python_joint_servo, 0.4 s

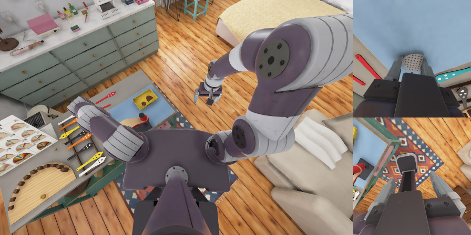R joints -10 1 16 129 0 33 9, 319 -144 1221, 0 0 -100, 0 -100 0, 94. L joints 57 94 7 47 0 32 -146, 327 596 846, 0 0 -100, -100 -1 0, 50. Torso joints 929. Base. Camera -2 4 1779, 36 1 -93, 2 -100 0
right.servo_j([-0.166, 0.023, 0.282, 2.256, 0.001, 0.581, 0.165])
right.gripper.move(0.094)
left.servo_j([0.991, 1.635, 0.117, 0.817, 0.004, 0.566, -2.556])
left.gripper.move(0.050)
torso.move(0.929)
base.move(0.000, 0.000, 0.000)

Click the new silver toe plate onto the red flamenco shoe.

right.servo_j([-0.164, 0.022, 0.283, 2.258, 0.002, 0.580, 0.163])
left.servo_j([0.992, 1.484, 0.169, 0.950, 0.004, 0.532, -2.534])
left.gripper.move(0.040)
